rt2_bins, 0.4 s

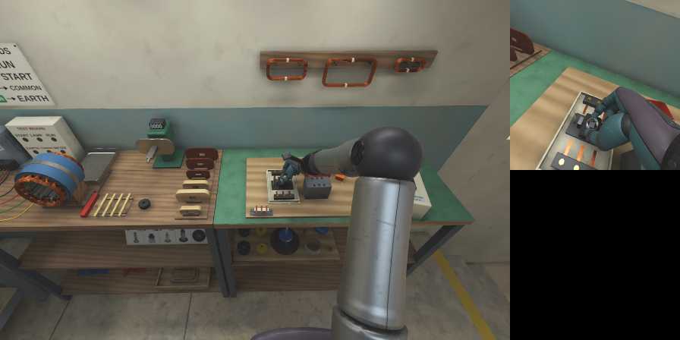R 682 80 64, -3 38 -93, 100 7 0, 9, tips 15 29 124, 15 63 125, 7 44 66, -10 41 59, -21 40 53. Camera 25 158 730, 72 4 -69, 6 -100 0

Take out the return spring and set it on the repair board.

0 130 129 156 128 128 128 255 128 128 128 128 128 128 128 128 128 128 128 128 128 128 128
